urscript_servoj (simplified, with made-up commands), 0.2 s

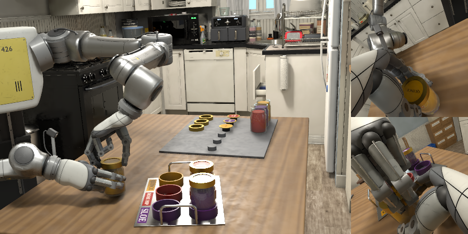R joints 44 23 -66 96 13 -27 111, 614 168 45, -11 88 -47, 99 13 0, 56, tips 12 13 134, 26 84 135, 8 85 135, -11 47 60. L joints 74 53 -69 90 123 -77 -78, 614 169 93, 0 0 -100, 55 84 0, 51, tips 13 -17 134, 26 -85 135, 7 -83 135, -11 -47 60. Torso joints 752. Base. Camera 1614 -246 484, -82 51 -25, 54 84 -6
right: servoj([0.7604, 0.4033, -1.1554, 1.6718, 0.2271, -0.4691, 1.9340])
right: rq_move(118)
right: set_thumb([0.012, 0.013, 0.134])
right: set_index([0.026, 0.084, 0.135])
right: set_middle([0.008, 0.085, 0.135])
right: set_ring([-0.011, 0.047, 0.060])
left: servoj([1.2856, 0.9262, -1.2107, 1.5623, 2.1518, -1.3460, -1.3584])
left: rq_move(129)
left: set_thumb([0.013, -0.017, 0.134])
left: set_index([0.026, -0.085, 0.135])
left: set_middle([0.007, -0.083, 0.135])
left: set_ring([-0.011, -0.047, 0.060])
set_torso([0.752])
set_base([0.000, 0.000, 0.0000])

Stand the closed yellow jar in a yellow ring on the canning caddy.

right: servoj([0.7691, 0.4215, -1.1638, 1.6760, 0.2472, -0.4535, 1.9281])
right: rq_move(120)
right: set_thumb([0.012, 0.014, 0.134])
right: set_index([0.026, 0.086, 0.135])
right: set_middle([0.007, 0.086, 0.135])
left: servoj([1.2915, 0.9271, -1.2062, 1.5639, 2.1570, -1.3574, -1.3580])
left: rq_move(165)
left: set_thumb([0.015, -0.056, 0.123])
left: set_index([0.024, -0.065, 0.131])
left: set_middle([0.007, -0.067, 0.131])
left: set_ring([-0.011, -0.046, 0.060])
set_base([0.000, 0.000, 0.0004])
